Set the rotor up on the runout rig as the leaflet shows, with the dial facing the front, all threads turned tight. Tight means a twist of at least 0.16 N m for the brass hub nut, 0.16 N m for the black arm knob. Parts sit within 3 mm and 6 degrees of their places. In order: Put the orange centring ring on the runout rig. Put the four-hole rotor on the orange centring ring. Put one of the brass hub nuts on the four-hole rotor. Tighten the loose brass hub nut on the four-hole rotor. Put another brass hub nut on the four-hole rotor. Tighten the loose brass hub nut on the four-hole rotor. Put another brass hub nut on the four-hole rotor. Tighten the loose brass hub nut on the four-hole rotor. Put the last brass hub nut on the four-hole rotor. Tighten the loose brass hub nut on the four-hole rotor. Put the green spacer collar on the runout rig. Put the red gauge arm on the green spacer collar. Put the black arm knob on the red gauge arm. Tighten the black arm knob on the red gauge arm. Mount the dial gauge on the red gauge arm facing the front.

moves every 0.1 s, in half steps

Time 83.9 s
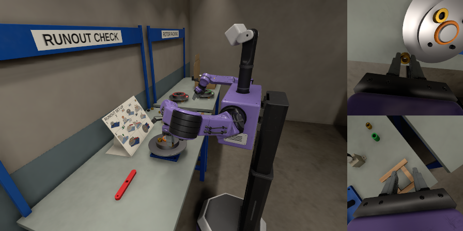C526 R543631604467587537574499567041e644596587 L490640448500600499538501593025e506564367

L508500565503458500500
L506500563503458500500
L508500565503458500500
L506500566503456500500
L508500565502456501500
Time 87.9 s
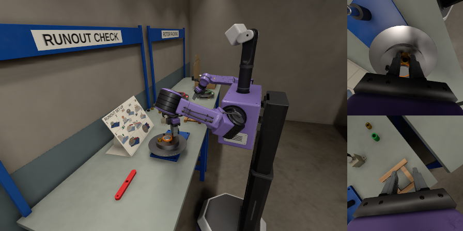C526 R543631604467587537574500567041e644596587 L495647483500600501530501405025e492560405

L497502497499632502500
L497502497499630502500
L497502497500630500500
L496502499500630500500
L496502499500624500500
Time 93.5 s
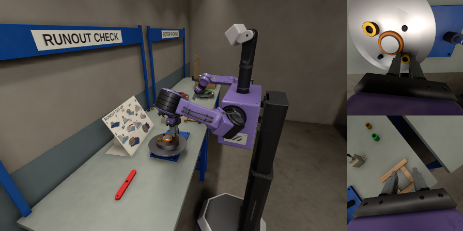C526 R543631604467587537574500567041e644596587 L494647483500600500560500580025e492560406

L500500497500630500500
L500500497500630500500
L500500497500630500500
L500500497500630500500
L500500497500632500500
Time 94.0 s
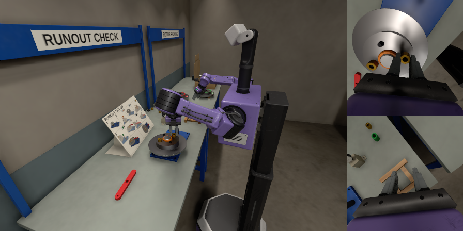C526 R543631604467587537574500567041e644596587 L495647483500600500599500488025e492560406

L498500499500632500500
L498500499500630500500
L498500499500630500500
L498500499500630500500
L498500499500630500500
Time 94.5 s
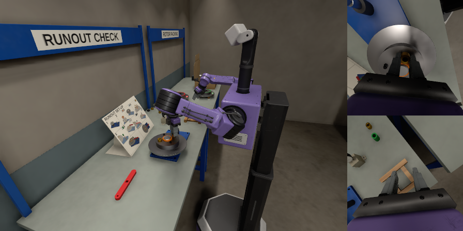C526 R543631604467587537574500567041e644596587 L495647483500600500540500408025e492560406

L498500499500630500500
L498500499500630500500e503492503
L498500499500632500500
L498500499500632500500
L498500499500624500500
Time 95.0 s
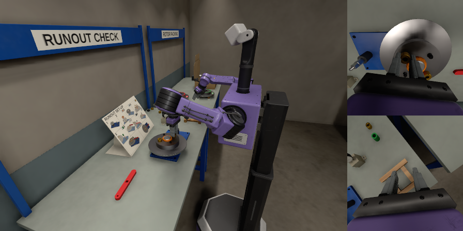C526 R543631604467587537574499567041e644596587 L495647483500600500441500419025e492559406

L498500499500584500500
L498500499500540500500
hold
hold
hold
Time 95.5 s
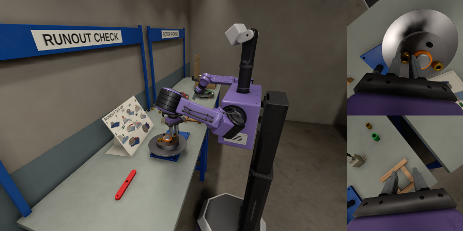C526 R543631604467587537574500567041e644596587 L495647483500600500415500447025e492559406

L498500499500492500510
L498500499500476500508
L500498500500440500500
L500498500500402500500
L500498500500378500500
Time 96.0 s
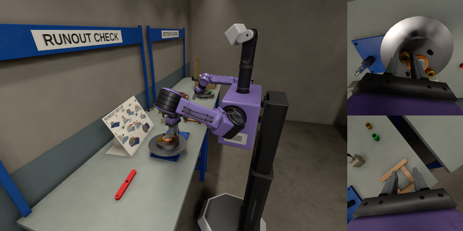C526 R543631604467587537574499567041e644596587 L494647483500600500446500416033e492559406

L500500500500372500500
L500500500500370500500
L500500500500370500500
L500500500500370500500
L500500500500370500500
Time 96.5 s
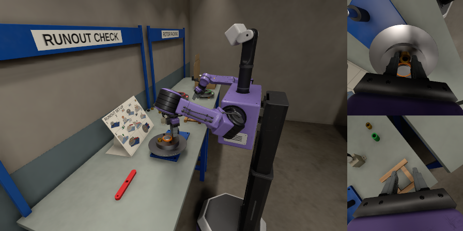C526 R543631604467587537574499567041e644596587 L494647483500600500545500410033e492559406

L500500500500368500500e503494503
L501498498500368500500
L501498498500370500500
L501500498500370500500
L500500500500370500500
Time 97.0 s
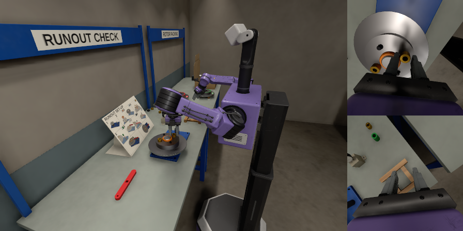C526 R543631604467587537574499567041e644596587 L495647483500600500600500494033e492559406

L500500500499370502500
L500500500499370502500
L500500500499370502500
L500500500500368500500
L500498500502370501500
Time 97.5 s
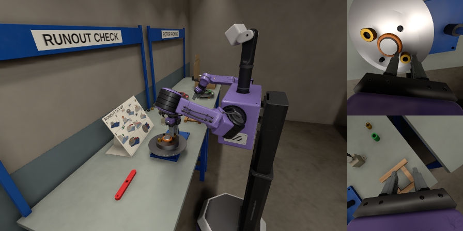C526 R543631604467587537574499567041e644596587 L494647483500600499556500583033e492559406

L500498500502370501500
L500498500500370500500
L500500500500368500500
L500500500500368500500
L500500500500370500500e502496501
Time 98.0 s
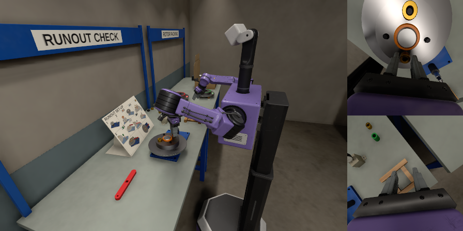C526 R543631604467587537574499567041e644596587 L494647483500600500456500590033e492560405

L501500498500370500500
L501500498500370500500
L500500500500378500500
L500500500500416500500
hold
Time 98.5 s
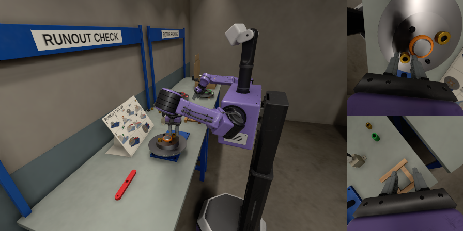C526 R543631604467587537574499567041e644596587 L494647483500600500403500524033e492559405

L500500500500490500500
hold
hold
L500500500500508500484
L500500500500522500500
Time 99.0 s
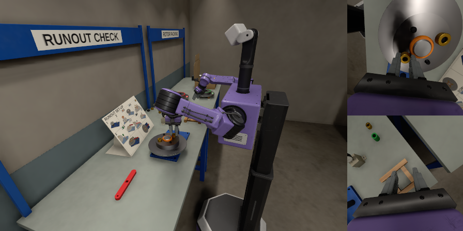C526 R543631604467587537574499567041e644596587 L495647483500600500403500525025e492560406

L500500500500560500500
L500500500500598500500
L500500500500622500500
L500500500500630500490
L500500500498630499500
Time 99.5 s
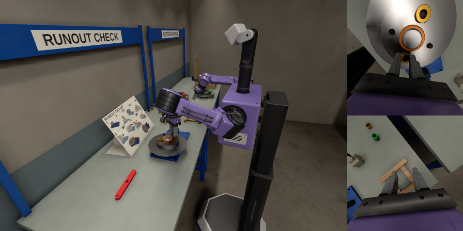C526 R543631604467587537574499567041e644596587 L494647483500600500452500588025e492560406

L501500498498630499500
L501500498500630500500
L501500498500630500500
L500500497500632500500
L500500497500632500500
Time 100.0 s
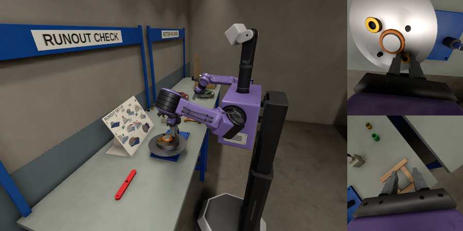C526 R543631604467587537574499567041e644596587 L494647483500600500552500586025e492560406

L500500497500630500500
L500500497500630500500
L500500497500630500500
L500500497499630502500
L500500497500630500500
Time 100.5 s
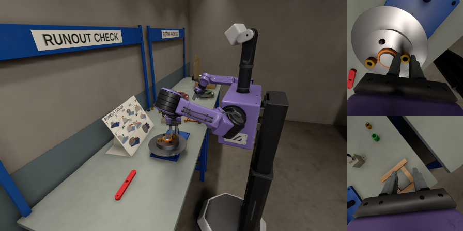C526 R543631604467587537574500567041e644596587 L495647483500600500600500499025e492560406

L500500497500632500500
L500500497500632500500
L498500499500630500500
L498500499500630500500
L498500499500630500500
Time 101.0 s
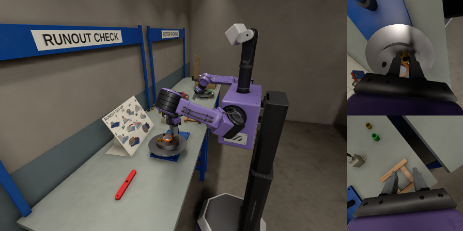C526 R543631604467587537574500567041e644596587 L495647483500600500549500413025e492560406

L498500499500630500500
L498500499500630500500
L498500499500632500500
L498500499500632500500
L498500499500630500500
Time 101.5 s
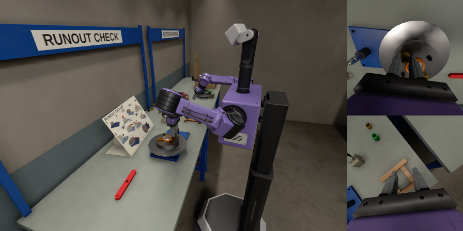C526 R543631604467587537574500567041e644596587 L495647483500600500449500414025e492560406

L498500499500622500500
L498500499500584500500
L498500499500542500500
hold
hold
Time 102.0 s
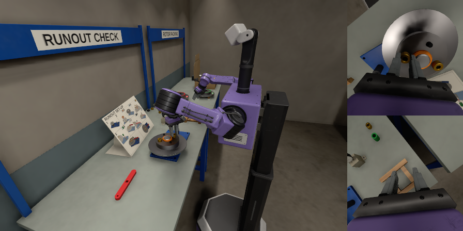C526 R543631604467587537574500567041e644596587 L495647483500600500415500447025e492560406

hold
L498500499500490500510
L498500499500476500508e503494503
L500500500500438500500
L502500501500402500500
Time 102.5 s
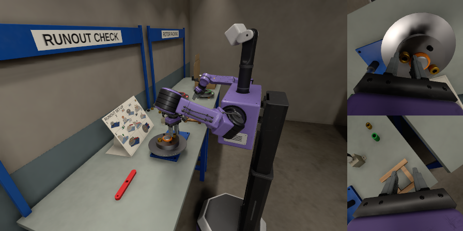C526 R543631604467587537574499567041e644596587 L494647483500600500431500428033e492559406

L500500500500378500500
L500500500500372500500
L498500499500370500500
L500500500500370500500
L500498500500370500500
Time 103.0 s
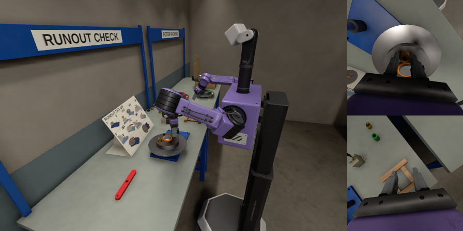C526 R543631604467587537574499567041e644596587 L494647483500600500525500403033e492559406

L500498500500370500500
L500498500500370500500
L500500500500370500500e503494503
L501500498500368500500
L501500498499368502500
